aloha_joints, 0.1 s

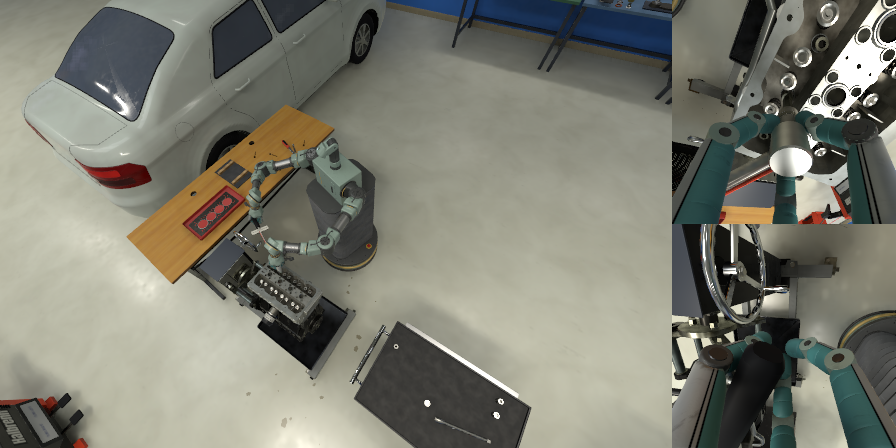R joints 78 37 -71 98 109 -119 -72, 579 -210 914, 24 -3 -97, -95 22 -24, 13, tips 0 -23 150, 9 5 147, -9 3 146. L joints 95 27 -90 72 117 -106 -25, 650 192 961, 19 4 -98, 23 97 9, 15, tips 0 21 146, 11 -6 145, -13 -5 145. Torso joints 321. Base. Camera 650 961 2515, -25 -43 -87, -78 62 -9
[1.666, 0.473, -1.573, 1.254, 2.049, -1.845, -0.443, 0.11, 0.000, 0.021, 0.146, 0.011, -0.006, 0.145, -0.013, -0.005, 0.145, 1.355, 0.653, -1.231, 1.702, 1.897, -2.071, -1.252, 0.09, 0.000, -0.023, 0.150, 0.009, 0.005, 0.147, -0.009, 0.003, 0.146, 0.321, 0.000, 0.000, 0.000]

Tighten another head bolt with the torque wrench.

[1.653, 0.480, -1.550, 1.262, 2.037, -1.859, -0.570, 0.18, 0.001, -0.014, 0.123, -0.017, 0.021, 0.115, 0.016, 0.015, 0.120, 1.367, 0.703, -1.323, 1.934, 1.924, -2.065, -0.934, 0.00, 0.000, -0.002, 0.142, 0.009, 0.005, 0.146, -0.009, 0.004, 0.146, 0.321, 0.000, 0.000, 0.000]
